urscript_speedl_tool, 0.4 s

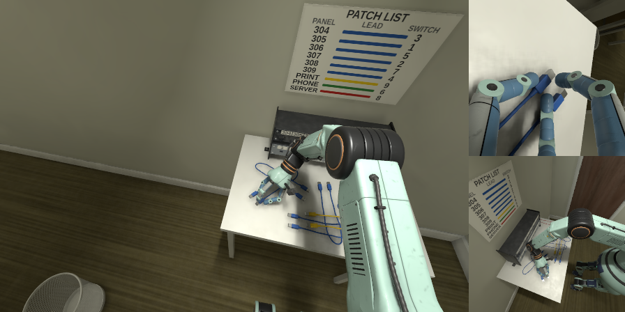R 110 736 367, -57 71 -42, -80 -35 48, 24, tips 0 -20 147, 17 11 146, -18 10 146. Base. Camera 758, 0 78 62, 100 0 0

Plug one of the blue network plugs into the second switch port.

speedl(in_tool([-0.004, -0.003, 0.019, 0.00, 0.00, 0.00]), a=5)
rq_move(208)
set_thumb([0.000, -0.006, 0.001])
set_index([0.000, 0.000, 0.000])
set_middle([0.000, 0.000, 0.000])
set_base([0.000, 0.000, 0.000])
